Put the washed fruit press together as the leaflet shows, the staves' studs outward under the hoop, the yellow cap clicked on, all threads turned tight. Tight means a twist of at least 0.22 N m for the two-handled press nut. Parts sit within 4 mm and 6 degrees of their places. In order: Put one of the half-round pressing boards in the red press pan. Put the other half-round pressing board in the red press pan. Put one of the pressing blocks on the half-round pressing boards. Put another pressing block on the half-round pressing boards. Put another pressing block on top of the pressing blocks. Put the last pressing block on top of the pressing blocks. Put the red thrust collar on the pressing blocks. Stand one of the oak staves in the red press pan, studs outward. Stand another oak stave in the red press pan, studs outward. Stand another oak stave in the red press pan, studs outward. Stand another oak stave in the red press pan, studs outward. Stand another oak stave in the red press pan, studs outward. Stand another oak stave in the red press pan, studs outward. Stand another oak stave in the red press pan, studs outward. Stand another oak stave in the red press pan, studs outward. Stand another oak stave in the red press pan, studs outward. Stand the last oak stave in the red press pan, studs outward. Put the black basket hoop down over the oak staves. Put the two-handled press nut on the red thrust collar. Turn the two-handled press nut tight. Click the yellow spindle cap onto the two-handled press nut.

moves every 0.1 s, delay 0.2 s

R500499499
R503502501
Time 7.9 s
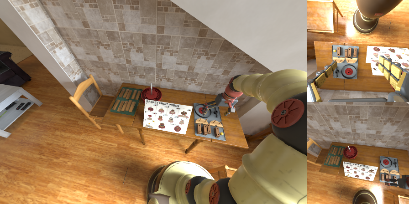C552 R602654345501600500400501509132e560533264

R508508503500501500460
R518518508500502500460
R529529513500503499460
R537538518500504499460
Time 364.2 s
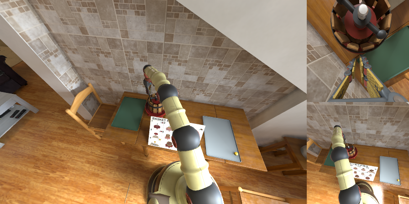C552 R488702437500600500430500428012e518601340

R504498495
R504498495
R503497496
R503498497
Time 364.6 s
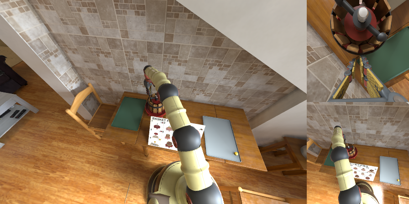C552 R489702436500600500430500428012e518600339

R502498497
hold
hold
hold
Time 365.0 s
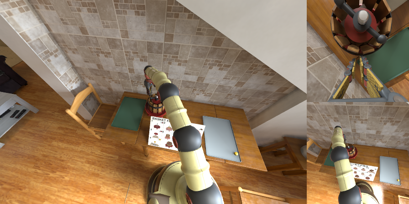C552 R490702435500600500430500428012e519599339

R500496499
R499493501
R498485502
R499477501
R502469498499503502500
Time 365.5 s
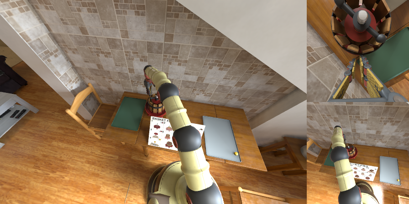C552 R489701436500600500430500428012e518599339

R507467493498506503526
R516470488496512505500
R524474482494517507500
R535477477492523509500
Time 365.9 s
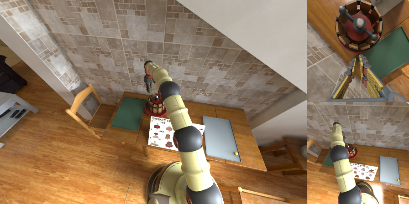C552 R490690436498600499427498431012e520594337

R542479471491528509500
R548483466491530509500
R552489463491531508500
R554496462491530507500
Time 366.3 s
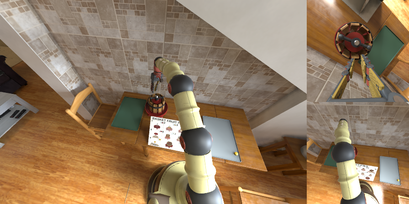C552 R503680427484598492410482460026e532580332

R555502462492529506500
R554508463492527504500
R554511463493526502500
R553514463494524501500
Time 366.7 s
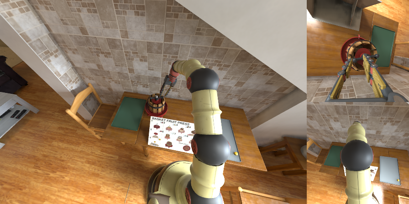C552 R525679411469595491405470505038e547566323

R553516462494523501500
R553518462494522500500
R553519463495521498500
R552520463496520497500
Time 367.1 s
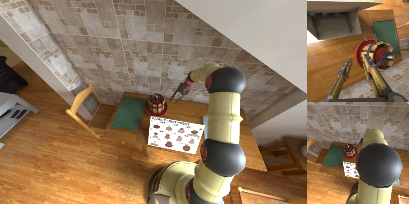C552 R548686396463593496415468543038e560559314

R551520463496520497500
R551520463495519496500
R551521463495518496500
R551521463496517495500
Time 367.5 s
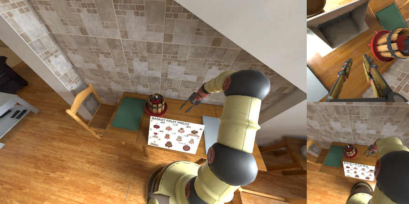C552 R571695380465593502433473569038e571557307

R551521462496516494500
R551520462496516494500
R550520462496516494500
R551519462496514493500
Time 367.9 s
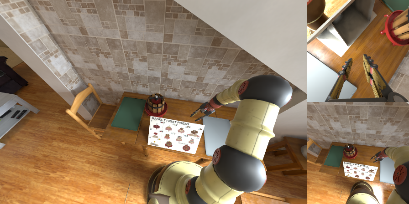C552 R593705365471595505453481586038e581558302

R551518462496514493500
R551518462496513493500
R551517461496513493500
R551516461496512493500
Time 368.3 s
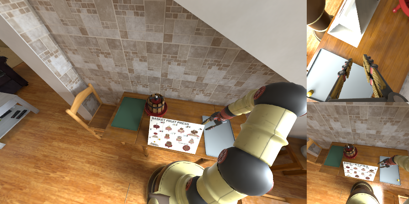C552 R615714348479598506473489596038e592560297

R551516462496512493500
R552516462496511493500
R552516462497511494500
R552517463497511494500
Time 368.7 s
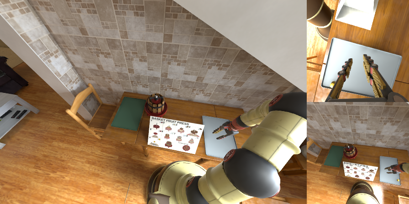C552 R638722332488599504491495600038e604565291

R552517463497511494500
R550517465498510495500
R546517468498509495500
R535513477498506496500
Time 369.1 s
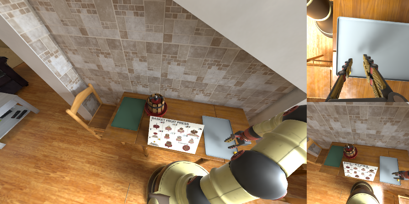C552 R660730315495600502509499600038e616572284

R522507486499504497500
R510502494
hold
hold
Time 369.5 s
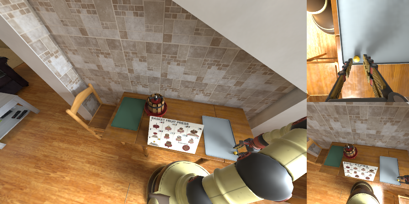C552 R675736305499600500519500598038e624579279

hold
hold
hold
R499498500
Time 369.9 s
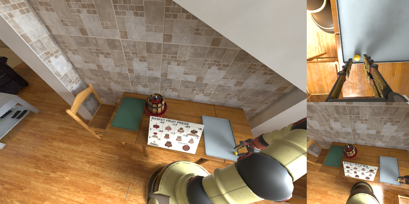C552 R676736305500600500519500598038e625579279

R498498500
R498498500
hold
hold
hold
